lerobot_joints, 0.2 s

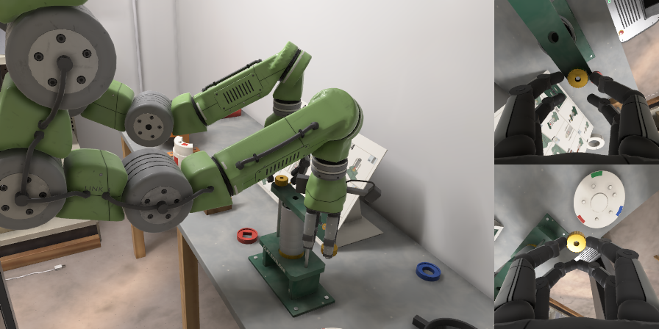R joints 3 -24 84 50 125 142 -105, 476 -222 231, 0 0 -100, -69 -72 0, 23, tips 19 -19 146, 18 20 146, -18 6 141, -18 -6 142. L joints -22 16 37 65 107 163 94, 538 14 247, 0 -1 -100, -82 57 0, 36, tips 19 26 146, 18 -26 147, -18 -26 146, -18 25 146. Torso joints 815. Base. Camera 23 -776 756, 42 78 -46, 89 -46 2
{"right_j1.pos": 3.4, "right_j2.pos": -24.1, "right_j3.pos": 83.8, "right_j4.pos": 50.3, "right_j5.pos": 124.5, "right_j6.pos": 141.9, "right_j7.pos": -104.9, "right_grip.pos": 18, "right_thumb_x.pos": 18.8, "right_thumb_y.pos": -19.5, "right_thumb_z.pos": 145.9, "right_index_x.pos": 18.4, "right_index_y.pos": 19.6, "right_index_z.pos": 146.3, "right_middle_x.pos": -18.4, "right_middle_y.pos": 5.6, "right_middle_z.pos": 141.3, "right_ring_x.pos": -18.4, "right_ring_y.pos": -5.8, "right_ring_z.pos": 141.5, "left_j1.pos": -21.7, "left_j2.pos": 16.3, "left_j3.pos": 37.0, "left_j4.pos": 64.7, "left_j5.pos": 107.3, "left_j6.pos": 162.9, "left_j7.pos": 93.9, "left_grip.pos": 29, "left_thumb_x.pos": 18.9, "left_thumb_y.pos": 25.9, "left_thumb_z.pos": 146.3, "left_index_x.pos": 18.4, "left_index_y.pos": -26.1, "left_index_z.pos": 146.5, "left_middle_x.pos": -18.4, "left_middle_y.pos": -25.9, "left_middle_z.pos": 146.5, "left_ring_x.pos": -18.4, "left_ring_y.pos": 25.2, "left_ring_z.pos": 146.1, "t1.pos": 814.6, "forward.pos": 0.0, "left.pos": 0.0, "turn_left.pos": 0.0}

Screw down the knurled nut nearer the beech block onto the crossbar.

{"right_j1.pos": 3.4, "right_j2.pos": -24.2, "right_j3.pos": 83.9, "right_j4.pos": 50.4, "right_j5.pos": 124.5, "right_j6.pos": 142.0, "right_j7.pos": -104.9, "right_grip.pos": 7, "right_thumb_x.pos": 18.7, "right_thumb_y.pos": -2.8, "right_thumb_z.pos": 139.2, "right_index_x.pos": 18.9, "right_index_y.pos": -6.0, "right_index_z.pos": 135.7, "right_middle_x.pos": -18.4, "right_middle_y.pos": -4.0, "right_middle_z.pos": 136.7, "right_ring_x.pos": -18.4, "right_ring_y.pos": 3.1, "right_ring_z.pos": 137.5, "left_j1.pos": -21.8, "left_j2.pos": 14.1, "left_j3.pos": 39.3, "left_j4.pos": 64.9, "left_j5.pos": 104.6, "left_j6.pos": 165.6, "left_j7.pos": 116.7, "left_grip.pos": 27, "left_thumb_x.pos": 18.4, "left_thumb_y.pos": 23.4, "left_thumb_z.pos": 146.3, "left_index_x.pos": 18.4, "left_index_y.pos": -23.5, "left_index_z.pos": 146.5, "left_middle_x.pos": -18.4, "left_middle_y.pos": -23.3, "left_middle_z.pos": 146.5, "left_ring_x.pos": -18.4, "left_ring_y.pos": 22.8, "left_ring_z.pos": 146.2, "t1.pos": 814.6, "forward.pos": 0.0, "left.pos": 0.1, "turn_left.pos": 0.0}
